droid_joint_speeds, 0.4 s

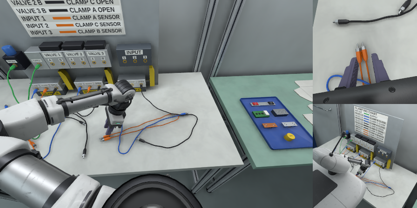R joints -71 102 104 122 -82 -100 -159, 604 190 55, -16 47 -87, 95 32 0, 29. Torso joints 663. Base. Head -4 48. Camera 249 -5 603, 67 -5 -74, -7 -100 0

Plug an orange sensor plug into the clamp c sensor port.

[-0.03, -0.01, 0.01, 0.01, 0.01, 0.00, -0.02, 0.74, 0.000, 0.000, 0.000, 0.000, 0.00, 0.00]
